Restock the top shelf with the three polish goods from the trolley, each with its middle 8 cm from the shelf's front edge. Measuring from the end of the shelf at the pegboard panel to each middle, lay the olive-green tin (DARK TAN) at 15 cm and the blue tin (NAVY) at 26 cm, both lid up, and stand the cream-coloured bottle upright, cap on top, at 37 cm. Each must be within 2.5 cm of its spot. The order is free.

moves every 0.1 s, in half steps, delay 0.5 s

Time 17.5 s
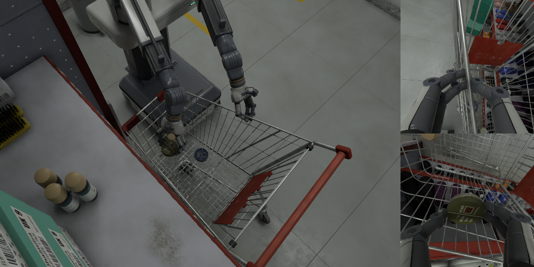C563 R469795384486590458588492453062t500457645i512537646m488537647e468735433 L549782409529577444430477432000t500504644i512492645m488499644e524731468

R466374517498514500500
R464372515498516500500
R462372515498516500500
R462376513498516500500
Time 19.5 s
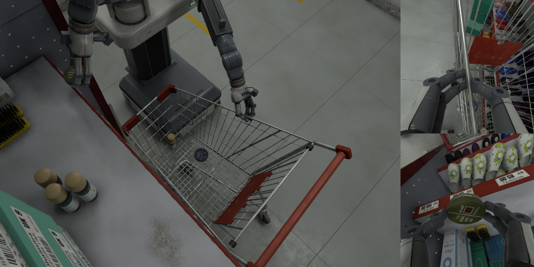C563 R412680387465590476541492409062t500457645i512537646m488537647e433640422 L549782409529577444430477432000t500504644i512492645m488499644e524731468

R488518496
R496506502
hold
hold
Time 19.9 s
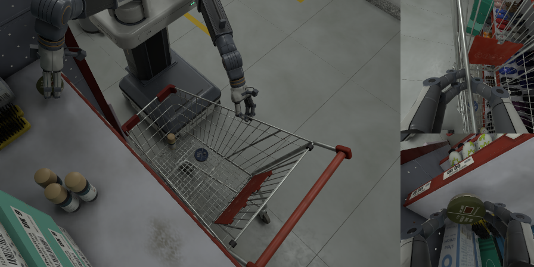C563 R396682380463592485531497405062t500457645i512537646m488537647e421640410 L549782409529577444430477432000t500504644i512492645m488499644e524731468

hold
hold
hold
R502494506
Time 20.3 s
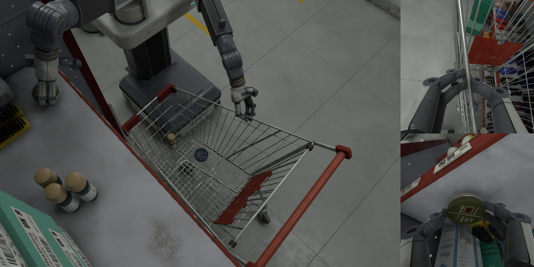C563 R393687378462591486529497404062t500457645i512537646m488537647e418644408 L549782409529577444430477432000t500504644i512492645m488499644e524731468

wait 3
R500498504
R500502504
R500504506
R500504506
R502504504
R502504504
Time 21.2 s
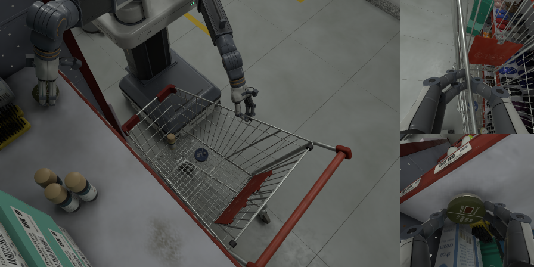C563 R393686378462591486529497404062t500457645i512537646m488537647e418644408 L549782409529577444430477432000t500504644i512492645m488499644e524731468

R502504504
R500506504
R500506504
R500506504
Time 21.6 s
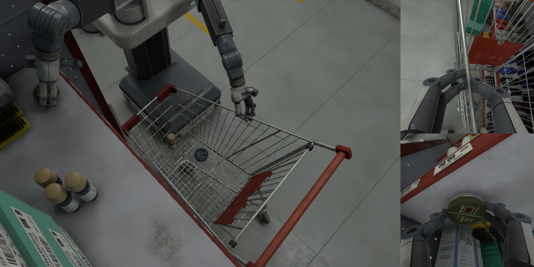C563 R393688378462591486529497404062t500457645i512537646m488537647e418645408 L549782409529577444430477432000t500504644i512492645m488499644e524731468

R500496504 L500496502500500500500
hold
hold
hold
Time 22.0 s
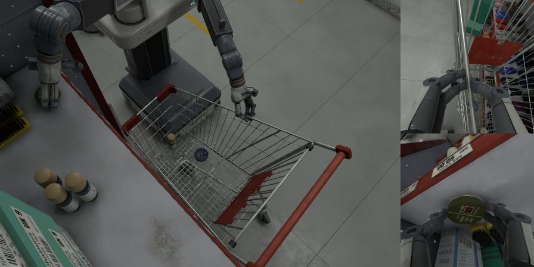C563 R393690378462591486529497404062t500457645i512537646m488537647e419647408 L549782409529577444430477432000t500504644i512492645m488499644e524731468

L500496504
hold
Rt500513499i500490499m500489498
Rt500502500i500498500m500498500
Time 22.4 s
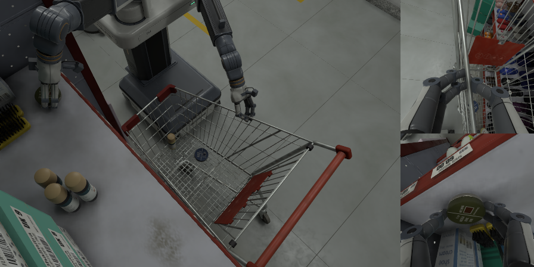C563 R393690378462591485529497404062t500457645i512537646m488537647e418647408 L549783409530578445431478431000t500503644i512492645m488499644e523731467

Rt500499500i500501500m500501500
R500496504t500498500i500503500m500503500
Rt500497500i500504500m500504500
Rt500495500i500509500m500509500
Rt500492500i500511500m500510500
Rt500496500i500508500
Rt500499500
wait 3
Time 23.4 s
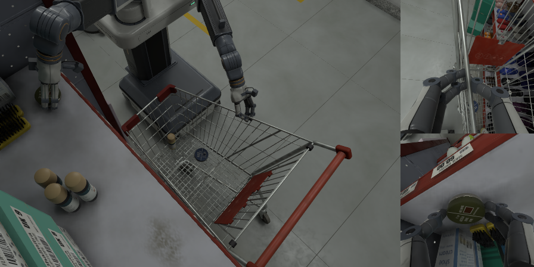C563 R393690378462591486529497404072t500453645i512542646m488542647e418647408 L549783409530578445431478431000t500503644i512492645m488499644e523731467

R510480510t500497500i500504500m500504500
R522464518498498498500
R541454531496492494500t500497500m500504500
R557460543492486490500i500502500
R577478557488478486500
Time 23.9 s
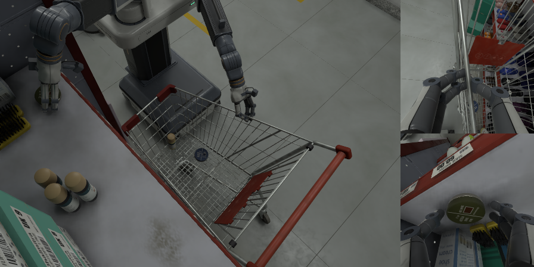C563 R393690378462591486529497404083t500449645i512549646m488549647e418647408 L549783409530578445431478431000t500503644i512492645m488499644e523731467

R591504566484472484500
R597534564484470482500
R595558556484472482500
R587580544486476482500
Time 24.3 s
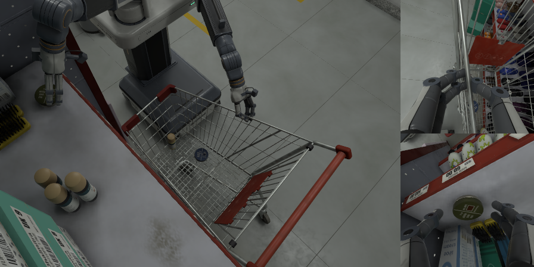C563 R399683382465592483532495406090t500446645i512553647m488553647e421642412 L549783409530578445431478431000t500503644i512492645m488499644e523731467

R577594533490480484500
R570602521494486484500
R564604515498490486500
R558608511500492488500
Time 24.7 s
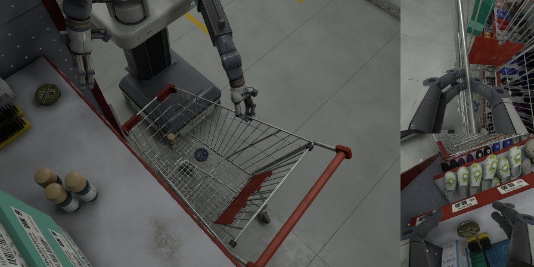C563 R418687393480592467549480415091t500446645i512553647m488553647e429644431 L549783409530578445431478431000t500503644i512492645m488499644e523731467

R556610509502494488500
R554612507504496488500
R554612507504496488500
R552612507504498488500
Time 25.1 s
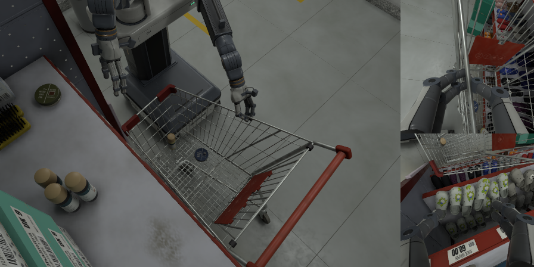C563 R434707398495591459556469423091t500446645i512553647m488553647e435663444 L549783409530578445431478431000t500503644i512492645m488499644e523731467

R552612507506500488500 Lt500479487i500520489
R552612505508500490500
R552612505510500490500
R552612505510502490500
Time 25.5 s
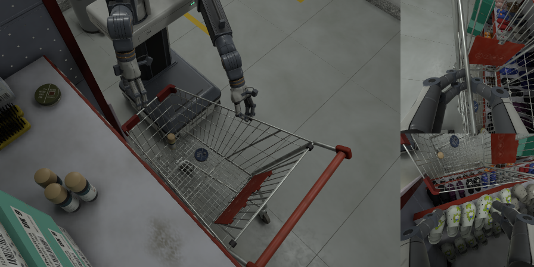C563 R446731399504592461556466425091t500446645i512553647m488553647e440682446 L549783409530578445431478431000t500503644i512492645m488499644e523731467

R550612507512504490500
R550612507514504490500
R552610507514504490500
R554610507514506492500
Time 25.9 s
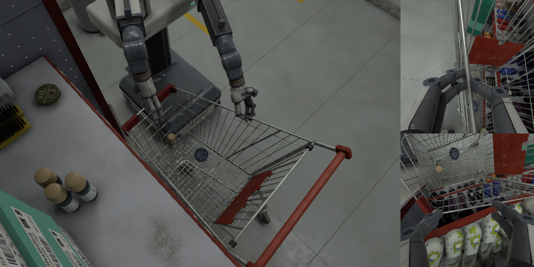C563 R458756400511593466554466423091t500446645i512553647m488553647e445701445 L549783409530578445431478431000t500503644i512492645m488499644e523731467

R552612507516506492500
R552612507518506492500
R552610507520508492500
R552610507522508492500
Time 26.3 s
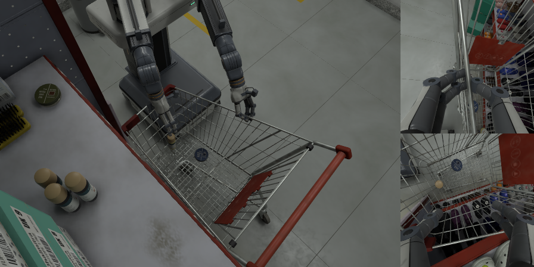C563 R469780400516595475550470419091t500446645i512553647m488553647e451719441 L549783409530578445431478431000t500503644i512492645m488499644e523731467

R552612507522508494500
R552612507522510494500
R550610509522510496500
R542600509518508496500
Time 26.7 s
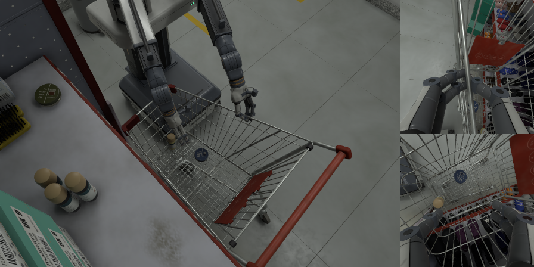C563 R480805402520597486544478413091t500446645i512553647m488553647e458737435 L549783409530578445431478431000t500503644i512492645m488499644e523731467

R536588507516506496500
R528574507512504498500
R522566506508504498500
R516552506504502498500
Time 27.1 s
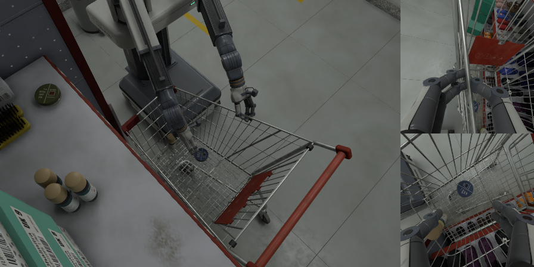C563 R491829403524597500537491408091t500446645i512553647m488553647e467758426 L549783409530578445431478431000t500503644i512492645m488499644e523731467

R510540504
R504520502502500500500
R500506502
hold
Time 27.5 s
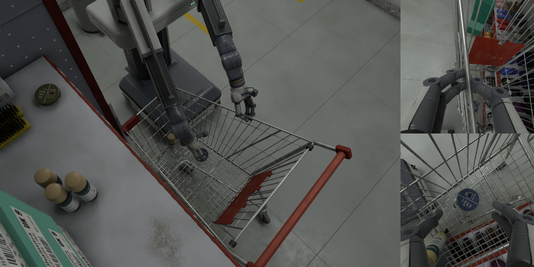C563 R498847404526596510534501406091t500446645i512553647m488553647e473776420 L549783409530578445431478431000t500503644i512492645m488499644e523731467

hold
R500496502
hold
R500496500
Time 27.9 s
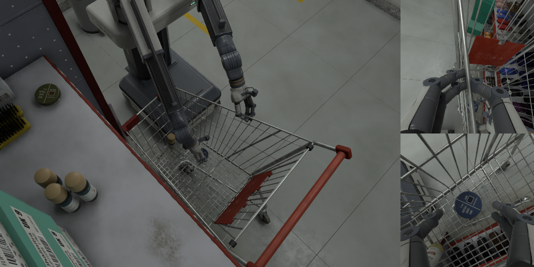C563 R500855405526596512533503406091t500446645i512553647m488553647e475784418 L549783409530578445431478431000t500503644i512492645m488499644e523731467

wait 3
R502514502t500503500i500499500m500499500
R504532502t500510500i500493500m500494500
R506540504t500503500i500498500m500499500
R504536504t500509500i500493500m500494500
R504530504t500497500i500501500m500500499
R504524502m500500499
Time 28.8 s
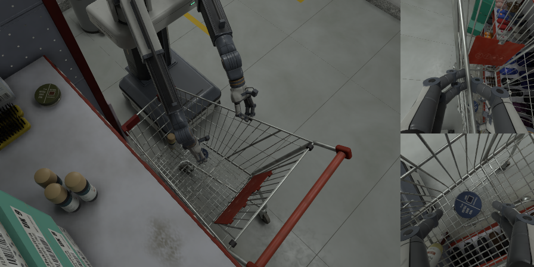C563 R500855404526596512533503406091t500446645i512553647m488553647e475784418 L549783409530578445431478431000t500503644i512492645m488499644e523731467

R502516504m500502500
R500510504
Rt500499500
hold
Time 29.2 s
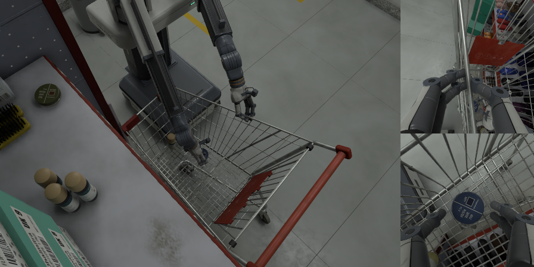C563 R501863405526596512533503406081t500452646i512549647m488550647e476791418 L549783409530578445431478431000t500503644i512492645m488499644e523731467

hold
Rt500510500i500492500m500491500
Rt500512500i500488500m500488500
Ri500488500m500488500
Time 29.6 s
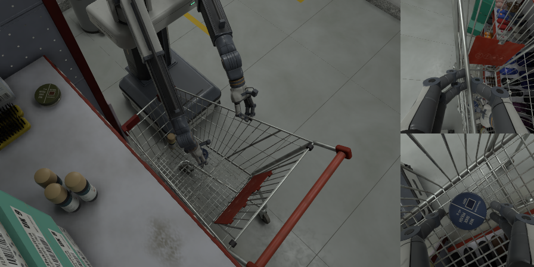C563 R501867405526596512533503406084t500449646i512550647m488550646e477795418 L549783409530578445431478431000t500503644i512492645m488499644e523731467

Rt500506500i500495500m500495500
Rt500493500i500499500m500499500
Rt500505499i500492499m500492499
Rt500518497i500483498m500484498
Rt500528494i500477495m500477495
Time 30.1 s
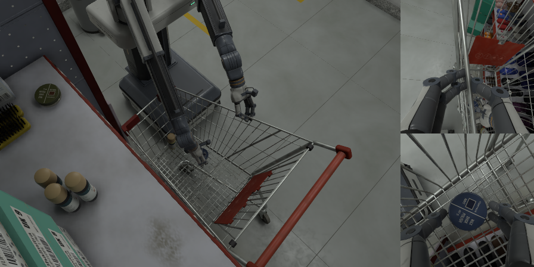C563 R501867405526596512533503406071t500456646i512544647m488544647e477795418 L549783409530578445431478431000t500503644i512492645m488499644e523731467

Ri500479496m500480496
Rt500530493i500475495m500476495
Rt500527494i500477495m500478495
Rt500526495i500478496m500479496
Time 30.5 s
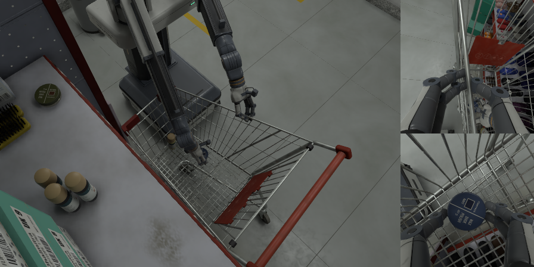C563 R501867405526596512533503406065t500456646i512539646m488538646e477795418 L549783409530578445431478431000t500503644i512492645m488499644e523731467

Rt500524496i500479497m500481497
R500486500t500523496i500480497m500482497
R496466500498502500500t500522496i500481497
R490442498498506502500
R486420498496510502500t500521497m500483497
R480402498494514504500
R474386500492522506500
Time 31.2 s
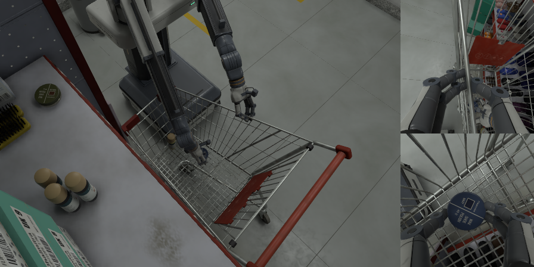C563 R501867405526596512533503406062t500458645i512538647m488536646e477795418 L549783409530578445431478431000t500503644i512492645m488499644e523731467

R470376499490528506500
R468372499488532506500
R466372499486534506500
R466372499486534504500
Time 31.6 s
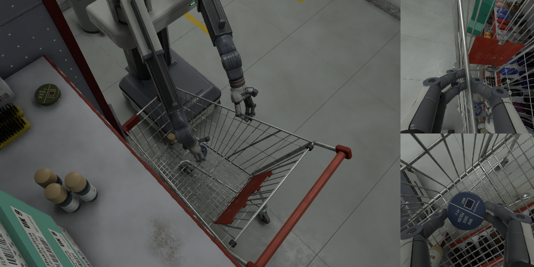C563 R499855404526596508528501404062t500458645i512538647m488536646e475786419 L549783409530578445431478431000t500503644i512492645m488499644e523731467

R466372499486534502500
R464372497486532502500
R464370497488532502500
R464370497488532500500
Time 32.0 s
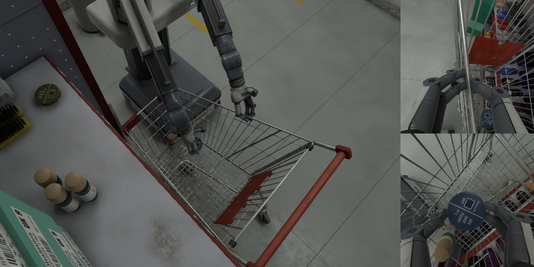C563 R493830404522597496508494400062t500457645i512538647m488536646e471763427 L549783409530578445431478431000t500503644i512492645m488499644e523731467

R464372497488530500500
R464374497488530500500
R464374497490530498500
R462374497490530498500
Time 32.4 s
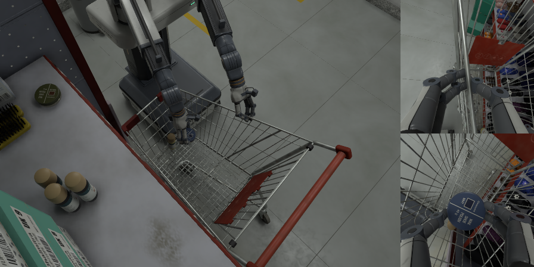C563 R485803403518597481484484403062t500457645i512538647m488536646e466741436 L549783409530578445431478431000t500503644i512492645m488499644e523731467

R462374495490530496500
R460372493488530496500
R460374493490528496500
R460376493490528496500
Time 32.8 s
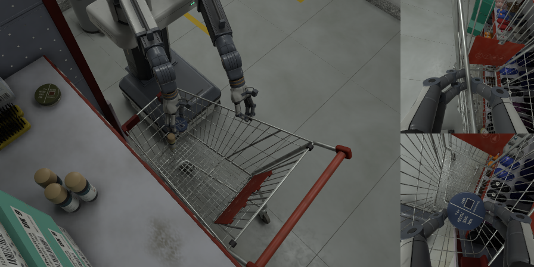C563 R478777402513595470463477410062t500457645i512538647m488536646e461721443 L549783409530578445431478431000t500503644i512492645m488499644e523731467

R458376489490530494500
R456376487490530494500
R454376485492530494500
R450378483492532492500 Lt500480488i500521488
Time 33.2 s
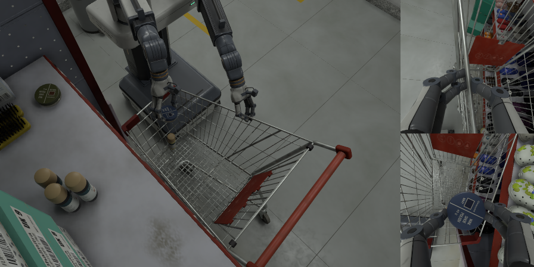C563 R469751400508592461444472422062t500457645i512538647m488536646e457702447 L549783409530578445431478431000t500503644i512492645m488499644e523731467

R448380479492532490500
R444384475494532490500
R439390467496534488500
R431398459498538486500
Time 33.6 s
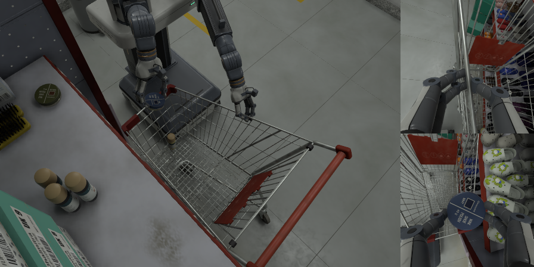C563 R460725398503589454427470438062t500457645i512538647m488536646e452684448 L549783409530578445431478431000t500503644i512492645m488499644e523731467

R423412447502540486500
R417426434508540484500
R415444424512538484500
R415460420514538484500
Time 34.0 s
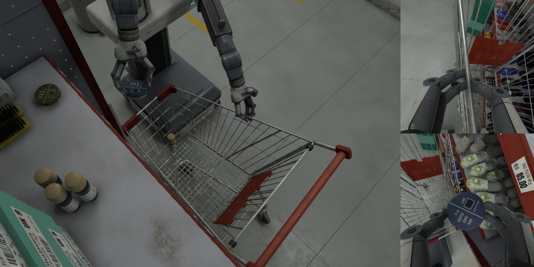C563 R449701392498586450413474458062t500457645i512538647m488536646e447665445 L549783409530578445431478431000t500503644i512492645m488499644e523731467

R421478425514534486500
R431492433514530490500
R445504443510524492500
R455514455508518494500
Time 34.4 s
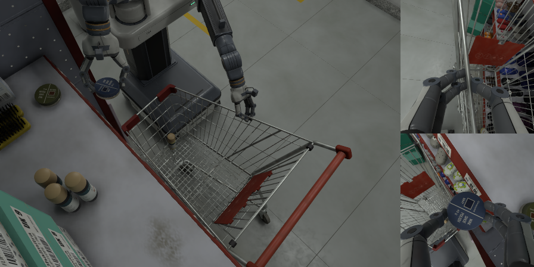C563 R432684380495589454402486484062t500457645i512538647m488536646e436647431 L549783409530578445431478431000t500503644i512492645m488499644e523731467

R467520469506512496500
R478522482
R488518492500502500500
hold
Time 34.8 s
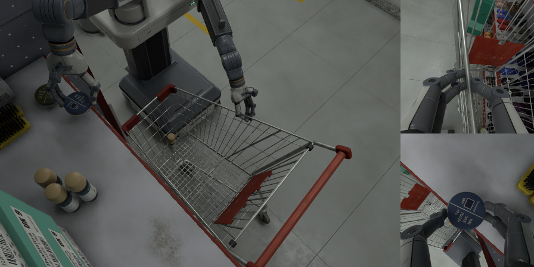C563 R417681365494594466400496506062t500457645i512538647m488536646e423638409 L549783409530578445431478431000t500503644i512492645m488499644e523731467

hold
hold
hold
hold
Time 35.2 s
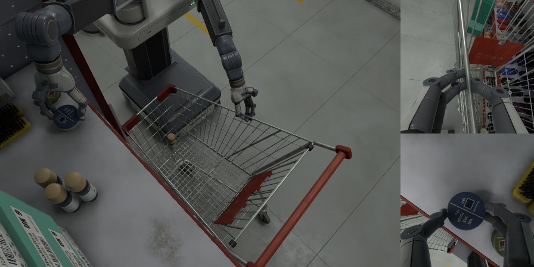C563 R410686358494595470401498513062t500457645i512538647m488536646e417640399 L549783409530578445431478431000t500503644i512492645m488499644e523731467

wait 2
R500496506
R502500508
R502504508
R500504506
R500504504
R500506504
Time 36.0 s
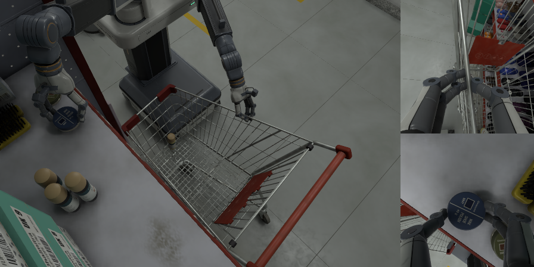C563 R410687358494595470401498513062t500457645i512538647m488536646e416642398 L549783409530578445431478431000t500503644i512492645m488499644e523731467

R500508504
R500506504
R500506504
R500496504 L500496502500500500500
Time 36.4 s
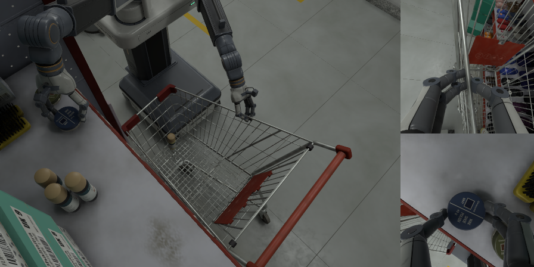C563 R410688359494595470401498513062t500457645i512538647m488536646e417643399 L549783409530578445431478431000t500503644i512492645m488499644e523731467

hold
hold
hold
hold
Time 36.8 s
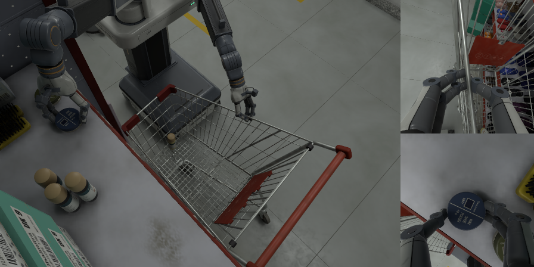C563 R410690359494595470401498513062t500457645i512538647m488536646e417644399 L549783409530578445431478431000t500503644i512492645m488499644e523731467

hold
Rt500514498i500488498m500489498
Rt500502500i500498500m500498500
Rt500499500i500501500m500501500
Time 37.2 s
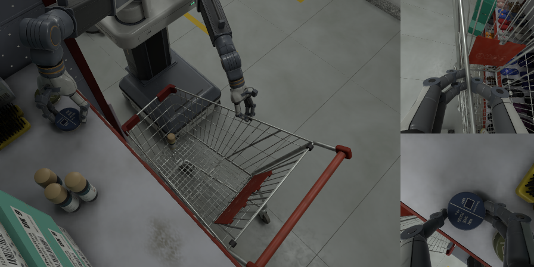C563 R410690359494595470401498513065t500456645i512538647m488537646e416644399 L549783409531578445431479430000t500503644i512492645m488499644e523731467

Rt500498500i500503500m500503500
Rt500497500i500504500m500503500
Rt500494500i500508500m500509500
Rt500492500i500509500m500511500
Rt500496500
Rt500499500
Rt500501500
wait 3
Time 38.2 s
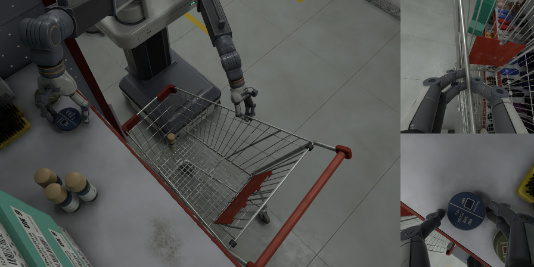C563 R410690359494595470401498513081t500449645i512547647m488547647e417644399 L549783409531578445431479430000t500503644i512492645m488499644e523731467

R504476508t500496500i500504500m500504500
R512458516498498502500
R531448533494492504500i500504500
R553452549492486506500
R581470566488478508500
R599494576484472512500
R605520580484470514500
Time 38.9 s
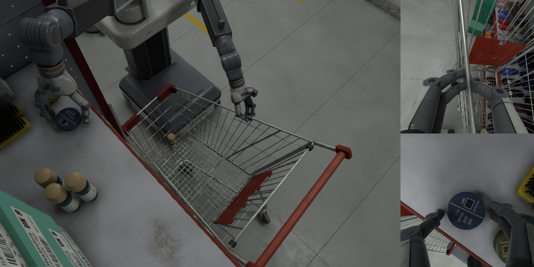C563 R410689359494595470401498513084t500449645i512550647m488550646e417643399 L549783409531578445431479430000t500503644i512492645m488499644e523731467

R599542578484470514500
R585564572488470514500
R573582565492472514500
R559598555496474512500
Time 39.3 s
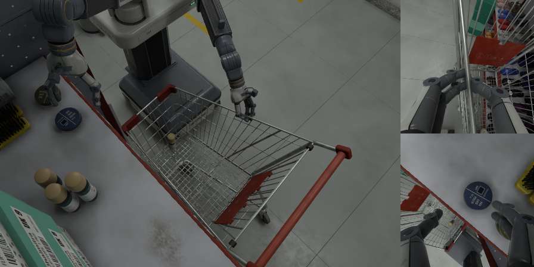C563 R421680367493593464400494504091t500445645i512553647m488553646e426638410 L549783409531578445432479430000t500503644i512492645m488499644e523731467

R549610547500476512500
R539614539504480512500
R535616535506480512500
R531618531508482514500
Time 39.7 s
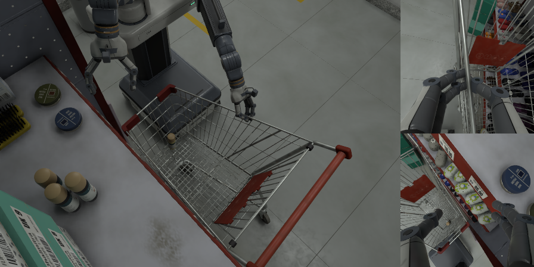C563 R441688382493587452403483484091t500445645i512553647m488553646e443650432 L549783409531578445431479430000t500503644i512492645m488499644e523731467

R529620529512482514500
R526622526516484516500
R526624524518484516500
R528622523522484518500
